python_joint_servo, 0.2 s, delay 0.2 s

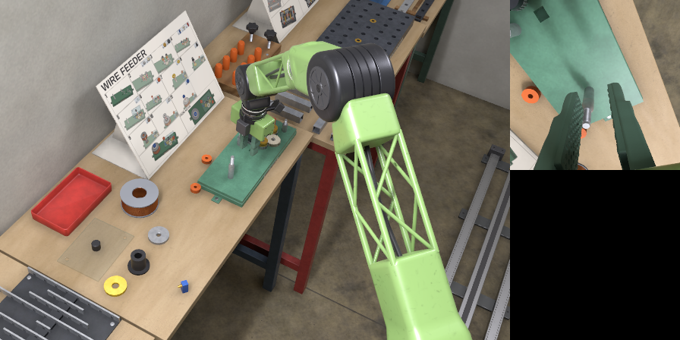R joints 10 53 81 0 46 63, 990 -167 116, 1 0 -100, -96 -29 -1, 26. Torso joints 717. Base. Camera -18 574 1352, 55 -42 -72, -53 -85 9
arm.servo_j([0.178, 0.917, 1.411, 0.000, 0.804, 1.104])
arm.gripper.move(0.026)
torso.move(0.717)
base.move(0.000, 0.000, 0.000)

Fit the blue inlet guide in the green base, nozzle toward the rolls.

arm.servo_j([0.097, 0.843, 1.617, 0.003, 0.681, 1.297])
